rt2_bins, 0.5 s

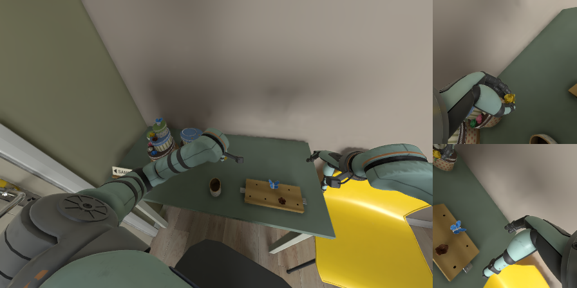R 471 -115 174, 1 0 -100, 90 43 1, 81, tips 13 -11 103, 18 88 105, 3 89 106. L 438 192 125, 0 -1 -100, -96 -29 0, 17, tips 13 -25 104, 20 -55 105, 5 -55 105. Base. Head 27 42. Camera 126 38 582, 59 34 -74, 45 -89 -5

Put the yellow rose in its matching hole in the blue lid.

0 128 128 128 128 128 128 0 128 128 128 128 128 128 128 128 128 146 213 156 129 129 157 248 128 132 129 128 127 128 128 127 128 128 128 128 128 128
